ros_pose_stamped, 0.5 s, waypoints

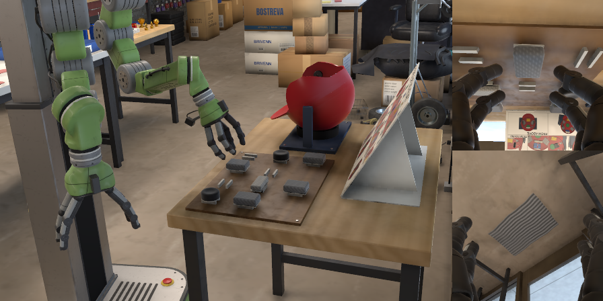R 260 -550 95, 0 0 -100, 78 63 0, 126, tips 18 -74 147, 18 74 147, -18 74 147, -18 -74 147. L 441 -27 72, 46 -9 -88, 19 98 0, 60, tips 18 38 147, 18 -38 147, -18 -37 146, -18 37 146. Base. Camera 730 -1446 629, -20 91 -36, 98 19 -6
right_pose: {position: {x: 0.2603, y: -0.5502, z: 0.0948}, orientation: {x: -0.431, y: -0.902, z: -0.001, w: 0.000}}
right_gripper: {position: 0.1261}
right_thumb: {thumb_x: 0.0184, thumb_y: -0.0738, thumb_z: 0.1467}
right_index: {index_x: 0.0184, index_y: 0.0737, index_z: 0.1467}
right_middle: {middle_x: -0.0184, middle_y: 0.0737, middle_z: 0.1467}
right_ring: {ring_x: -0.0184, ring_y: -0.0737, ring_z: 0.1467}
left_pose: {position: {x: 0.4414, y: -0.0271, z: 0.0719}, orientation: {x: 0.092, y: 0.966, z: -0.022, w: 0.242}}
left_gripper: {position: 0.0597}
left_thumb: {thumb_x: 0.0181, thumb_y: 0.0381, thumb_z: 0.1468}
left_index: {index_x: 0.0184, index_y: -0.0376, index_z: 0.1465}
left_middle: {middle_x: -0.0184, middle_y: -0.0367, middle_z: 0.1460}
left_ring: {ring_x: -0.0184, ring_y: 0.0370, ring_z: 0.1461}
base: {forward: 0.0000, left: 0.0000, turn_left: 0.000}

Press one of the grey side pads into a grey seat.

right_pose: {position: {x: 0.2606, y: -0.5497, z: 0.0951}, orientation: {x: -0.431, y: -0.902, z: 0.001, w: -0.001}}
right_ring: {ring_x: -0.0184, ring_y: -0.0736, ring_z: 0.1467}
left_pose: {position: {x: 0.4571, y: -0.0292, z: 0.0569}, orientation: {x: 0.096, y: 0.966, z: -0.021, w: 0.240}}
left_gripper: {position: 0.0535}
left_thumb: {thumb_x: 0.0181, thumb_y: 0.0341, thumb_z: 0.1468}
left_index: {index_x: 0.0184, index_y: -0.0336, index_z: 0.1465}
left_middle: {middle_x: -0.0184, middle_y: -0.0337, middle_z: 0.1470}
left_ring: {ring_x: -0.0184, ring_y: 0.0335, ring_z: 0.1471}
base: {forward: -0.0001, left: 0.0000, turn_left: 0.000}
